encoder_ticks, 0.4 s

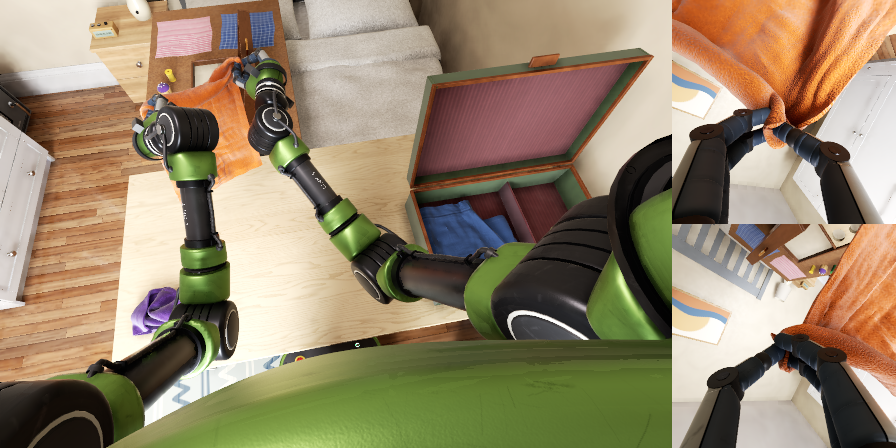R joints -26 20 91 -72 -41 -63, 759 24 497, 88 34 -32, -46 73 -50, 0, tips 0 -7 144, 12 -1 146, -12 5 147. L joints -13 14 113 -52 -97 -35, 669 238 493, 90 24 -38, -39 82 -42, 0, tips 0 -4 141, 12 -20 145, -12 -20 145. Torso joints 845. Base. Head -15 66. Camera 93 -17 1027, 39 -10 -91, -26 -97 0
1747,2274,3083,1227,1585,1334,0,0,-7,144,12,-1,146,-12,5,147,1903,2207,3334,1452,944,1654,0,0,-4,141,12,-20,145,-12,-20,145,845,0,0,2048,1878,2799

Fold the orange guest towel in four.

1706,2304,3035,1191,1576,1370,0,0,20,127,12,-22,133,-12,-19,134,1957,2189,3356,1466,961,1637,0,0,-23,129,12,-1,138,-12,-2,139,845,-1,-14,2027,1878,2799
